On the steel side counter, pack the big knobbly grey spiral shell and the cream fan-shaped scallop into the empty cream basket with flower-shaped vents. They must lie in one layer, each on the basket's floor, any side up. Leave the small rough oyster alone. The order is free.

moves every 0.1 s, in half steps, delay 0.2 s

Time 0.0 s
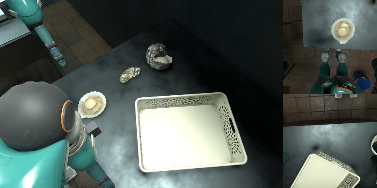C561 R474604267500600500438500579126t500425646i512574647m488574647e468563195 L440591336500600500561500421126t500575645i512426647m488426647e374554364

hold
R502506500 L502508500e509516508
R502522502e485500501 L504522503500500502500e522546523
R504538503498500502500e477506502 L503540505e533574531
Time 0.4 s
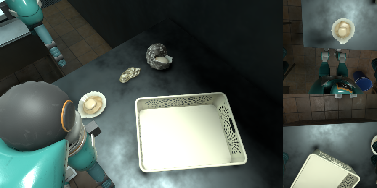C561 R474604267500600500438500579126t500425646i512574647m488574647e468563195 L440591336500600500561500421126t500575645i512426647m488426647e374554364

R502546502e480520500 L502548502e532584533
R500550500e484528497 L500552500e529584528
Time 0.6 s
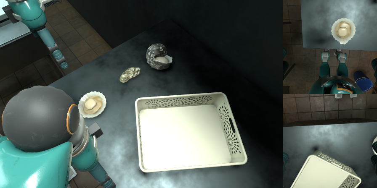C561 R474607268499600499438500579126t500425646i512574647m488574647e467563195 L441594336499600500561500421126t500575645i512426647m488426647e376558366

R498544498e486528497 L498546498e524574521
R498538498e490530498 L498538498e522564514
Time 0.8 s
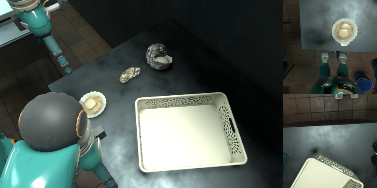C561 R474613268499600498438500579126t500425646i512574647m488574647e465565196 L441600337499600500561500421126t500575645i512426647m488426647e380568370

R500536500e490530498 L500534500e518556510
R500536500e488530500 L500536500e515552509
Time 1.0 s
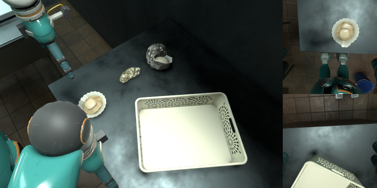C561 R474618267499600499438500579126t500425646i512574647m488574647e463568195 L441605336499600500561500421126t500575645i512426647m488426647e383576373

R498538500e486530499 L498538500e509548508
R498538500e484528499 L498536498e505542505
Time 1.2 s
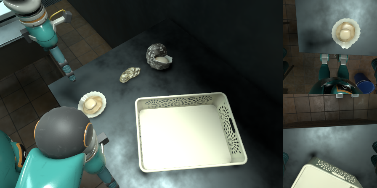C561 R474622268499600499438500579126t500425646i512574647m488574647e462572195 L441609337499600500561500421126t500575645i512426647m488426647e385582374

R498532500502500498500e480526498 L498532498e504536503
R498522500e476520499 L498522498500500498500e502530500
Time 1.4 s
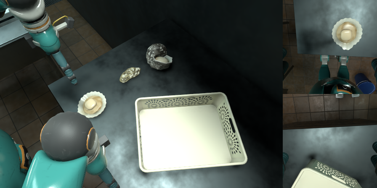C561 R474626267499600499438500579126t500425646i512574647m488574647e461575195 L441613336499600500561500421126t500575645i512426647m488426647e386588375

R498508498e475502501 L498508498
L498498500
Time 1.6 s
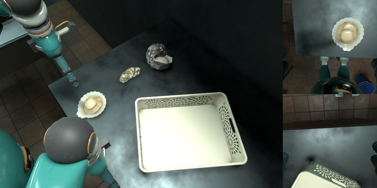C561 R474630267500600500438500579126t500425646i512574647m488574647e459578195 L441617336499600500561500421126t500575645i512426647m488426647e386592375

hold
hold
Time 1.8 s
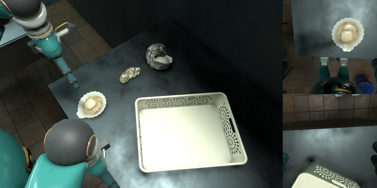C561 R474630267500600500438500579126t500425646i512574647m488574647e456579195 L440616336500600500561500421126t500575645i512426647m488426647e386594375

hold
L505512497500506500500t500497500i500502500m500502500e498498500
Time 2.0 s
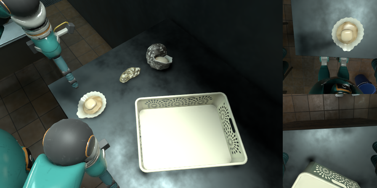C561 R473630267500600500438500579126t500425646i512574647m488574647e455578195 L440616336500600500561500421126t500575645i512426647m488426647e386593375

L512524492500514498500t500493503i500505502m500505502e496496499
L521538488501524496500t500497500i500503500m500503500e506506501
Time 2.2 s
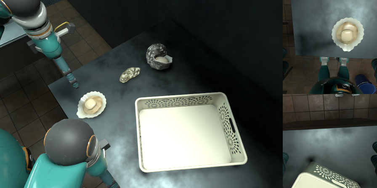C561 R474630267500600500438500579126t500425646i512574647m488574647e456578195 L440617336500600500560500420126t500575645i512426647m488426647e386593375

L525548485501530496500t500493502i500506502m500506502
L530554483501532496500t500501498i500500499m500500499
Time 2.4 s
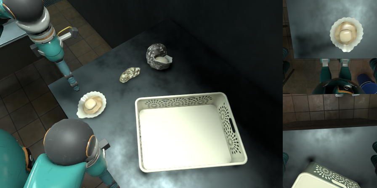C561 R473630267500600500438500579126t500425646i512574647m488574647e456578195 L442620335501600500555499416125t500571647i512429647m488429647e386593375

L530556481501534494500t500496501i500504501m500504501
R500500500 L530558481503536494500t500504499i500498499m500498499
